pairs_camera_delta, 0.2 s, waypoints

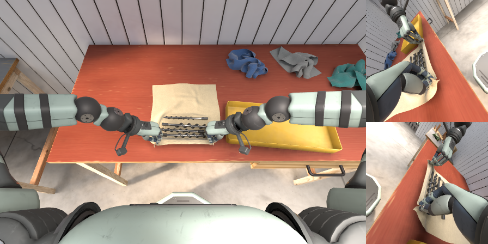R 110 69 666, 0 54 84, -95 -26 16, 0, tips 11 34 105, 18 40 105, 3 42 106, -10 38 102. L -110 71 666, 0 53 85, -95 25 -16, 0, tips 13 -44 99, 19 -51 106, 4 -45 104, -10 -42 102. Base. Head 0 62. Camera 1514, 0 -47 -88

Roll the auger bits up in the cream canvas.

R: position x=+0 y=-13 z=-2 rotation rx=-5.6 ry=+0.4 rz=+0.4 thumb thumb_x=+7 thumb_y=+41 thumb_z=-27 index index_x=-3 index_y=-23 index_z=-14 middle middle_x=+2 middle_y=-15 middle_z=-8 ring ring_x=+0 ring_y=+0 ring_z=+0 | L: position x=+0 y=-15 z=-1 rotation rx=-5.4 ry=+0.5 rz=-0.3 thumb thumb_x=+4 thumb_y=-22 thumb_z=-15 index index_x=-3 index_y=+25 index_z=-12 middle middle_x=+0 middle_y=+9 middle_z=-5 ring ring_x=+0 ring_y=+0 ring_z=+0 | base forward=+0 left=+0 turn_left=+0.0 | head pan=+0.1 tilt=-0.1
